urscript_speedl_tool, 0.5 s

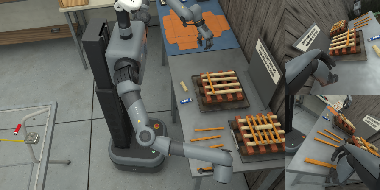R 253 1251 529, -1 100 2, 28 -1 96, 9, tips 17 28 108, 26 65 110, 6 44 75, -13 40 67. L 291 1096 1264, 1 100 0, -68 1 73, 25, tips 17 -26 124, 25 -67 125, 6 -68 124, -13 -40 67. Base. Camera 2100, -7 77 63, 100 9 0

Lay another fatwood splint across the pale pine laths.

speedl(in_tool([0.000, 0.014, 0.017, 0.00, -0.02, 0.02]), a=5) # right
rq_move(230) # right
set_thumb([0.000, 0.000, 0.000]) # right
set_index([0.000, 0.000, 0.000]) # right
set_middle([0.000, 0.000, 0.000]) # right
set_ring([0.000, 0.000, 0.000]) # right
speedl(in_tool([0.000, 0.000, 0.000, 0.00, 0.00, 0.00]), a=5) # left
rq_move(189) # left
set_thumb([0.000, 0.000, 0.000]) # left
set_index([0.000, 0.000, 0.000]) # left
set_middle([0.000, 0.000, 0.000]) # left
set_ring([0.000, 0.000, 0.000]) # left
set_base([0.000, 0.000, 0.000])
